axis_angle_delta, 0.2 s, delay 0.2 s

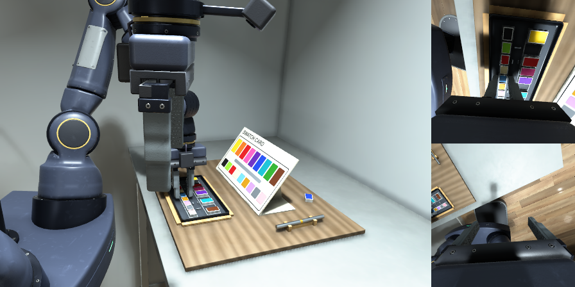R 340 -201 288, 0 0 -100, 0 -100 0, 110. L 321 207 35, 3 -10 -99, 94 34 0, 23. Base. Camera 385 -518 406, 2 95 -31, 100 -1 4

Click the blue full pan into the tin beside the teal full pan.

right position: 0.0 0.0 0.0
left position: 2.3 0.3 3.5; rotation: -0.05 -0.24 -0.97 2.6; gripper: 4.1
base: 0.0 0.0 0.0
